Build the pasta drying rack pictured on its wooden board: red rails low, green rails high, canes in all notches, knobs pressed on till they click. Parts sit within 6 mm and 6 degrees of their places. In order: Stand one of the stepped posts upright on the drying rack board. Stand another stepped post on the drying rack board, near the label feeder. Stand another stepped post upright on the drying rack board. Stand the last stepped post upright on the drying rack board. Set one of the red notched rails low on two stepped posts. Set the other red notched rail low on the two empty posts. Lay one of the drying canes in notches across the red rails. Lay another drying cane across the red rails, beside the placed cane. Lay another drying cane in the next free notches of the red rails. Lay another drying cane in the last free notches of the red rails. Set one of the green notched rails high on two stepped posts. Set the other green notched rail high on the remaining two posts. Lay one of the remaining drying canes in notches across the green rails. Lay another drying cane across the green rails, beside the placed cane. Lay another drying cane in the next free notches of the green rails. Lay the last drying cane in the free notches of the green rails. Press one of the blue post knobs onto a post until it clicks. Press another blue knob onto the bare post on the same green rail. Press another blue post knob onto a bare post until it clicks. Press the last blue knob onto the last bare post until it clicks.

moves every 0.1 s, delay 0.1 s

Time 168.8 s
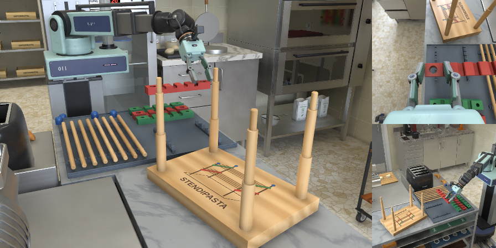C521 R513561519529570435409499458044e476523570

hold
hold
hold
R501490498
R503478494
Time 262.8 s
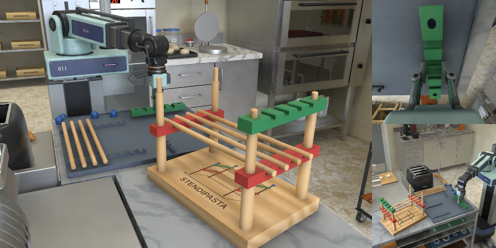C521 R473597555500600500459500591031e454538571

R511454460500498500500
R515460449500497500500
R516466442500496500500
R517469439500496501500
R516469439500496501500
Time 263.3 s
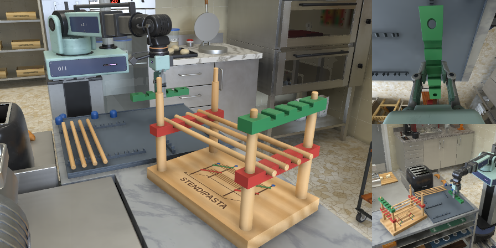C521 R477579539500600500456500590031e459523557

R517468440499496500500
R516468443499496500500
R514470449
R509478465500498500500
hold
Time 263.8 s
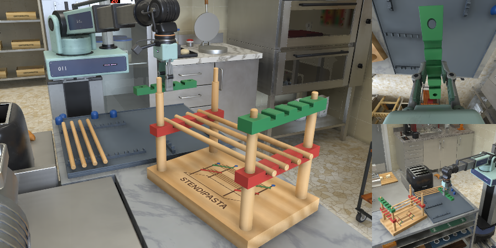C521 R484566515500600500451500587031e468512534

hold
hold
R500500500
hold
R501494499
R501484497
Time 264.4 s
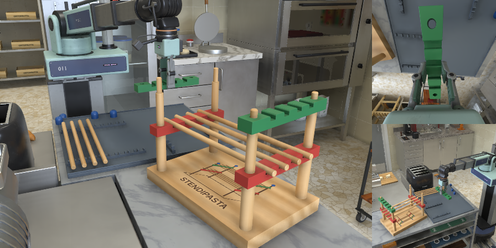C521 R485563511500600500450500587031e469510529

R504475487500499500500
R507470473500498500500
R512471457500497500500
R515473446500496500500
R517474441500496500500
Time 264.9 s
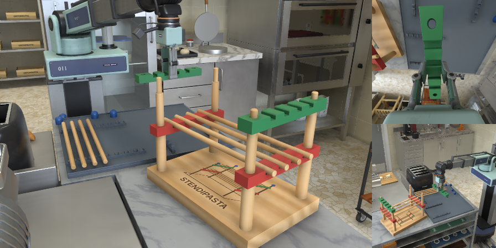C521 R488553501500600500449500586031e471502522

R517473440500496500500
R517472439500496500500
R517473439500496500500
R517474439500496500500
R516474439500496500500
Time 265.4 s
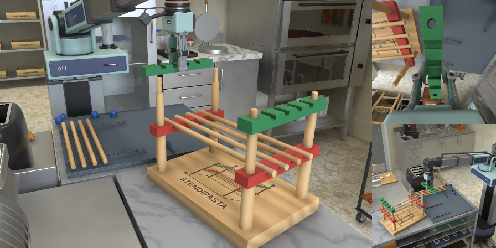C521 R495542476500600501444499583031e480491498

R516475442499496500500
R515476447499496500500
R512485456
R508498468500498499500
R505507481
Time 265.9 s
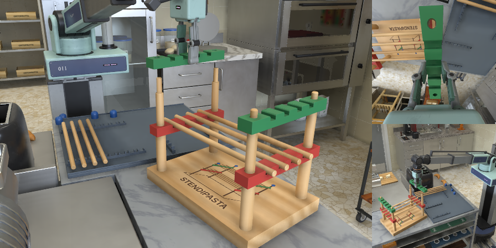C521 R501533454500600500439499580031e487482475

R502508491
R501504497
hold
hold
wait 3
R500508500500500501500
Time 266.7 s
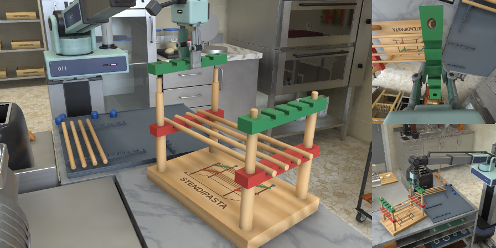C521 R502535451501600501439500579031e488484470

R500515500
R500521501
R500522501
R499522501
R500521500
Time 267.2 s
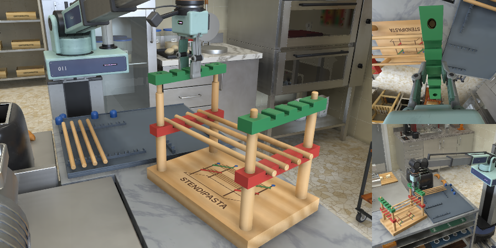C521 R502542451500600501439499579031e488489471

R500516500
hold
R500502500
hold
hold
hold
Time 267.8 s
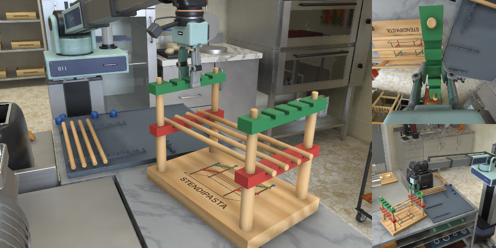C521 R502546451500600501439499579031e488494471

hold
R500501500499500500510
R500501500499500500507
hold
R500500500500500500500
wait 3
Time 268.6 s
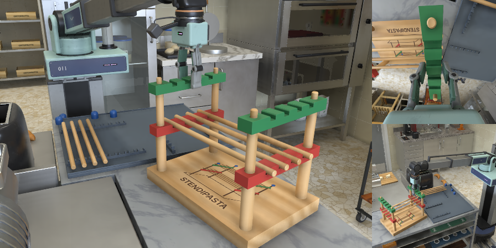C521 R502547451500600500439500579038e488494471

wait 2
R500487500
R499475501500499500500
R493467505500496500500
R484472511499493500500
R473487518499488500500
R463502524498484500500
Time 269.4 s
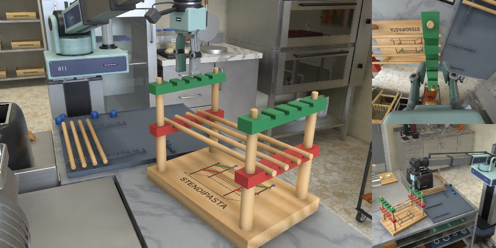C521 R500538452500600500436500577038e486487472

R457517527498480500500
R455525527497478499500
R455529526497477499500
R456530525497477500500
R456531523496476500500
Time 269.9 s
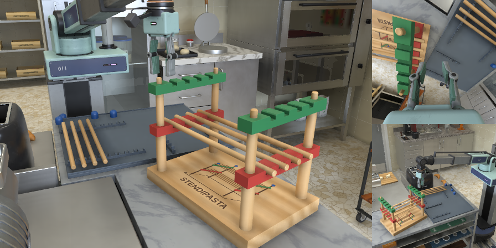C521 R483543462501600496418503557038e469492485

R456532522496476500500
R457533522495476500500
R457534522496476501500
R456534522495476501500
R456535523495476501500
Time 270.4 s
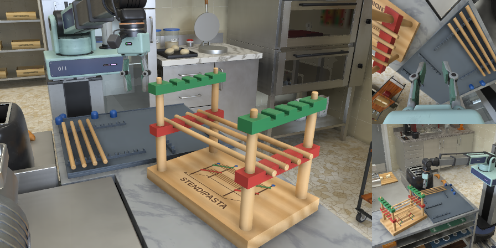C521 R465557472504600491403506526038e451504498

R455534524495476501500
R455532525495476502500
R455530524495476502500
R455528524495476502500
R456531523495477502500
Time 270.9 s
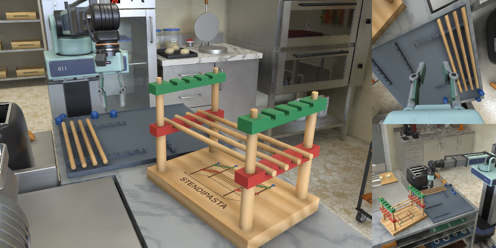C521 R447571481506599486401504491038e433517512

R459534521495478502500
R469538516496483502500
R479536511497489502500
R490526506
R496514502499498501500
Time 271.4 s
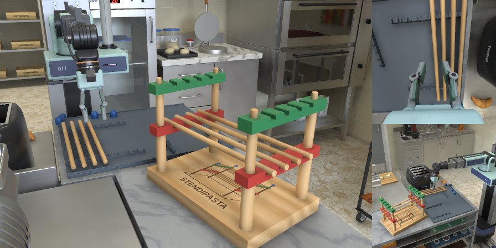C521 R431585489508598481407501463038e418529523

hold
hold
hold
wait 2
R500513500500500500478
R500525501
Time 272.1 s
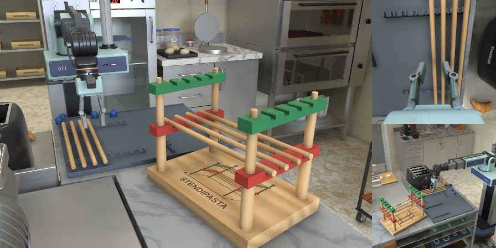C521 R430588490508598481408500461038e417532524

R500531501501500499500
R500527500
R499517500
hold
hold
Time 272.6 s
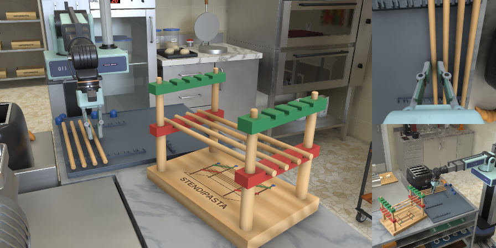C521 R430598490509598481408501461016e417541524

hold
hold
hold
hold
R500500500500500500484
hold
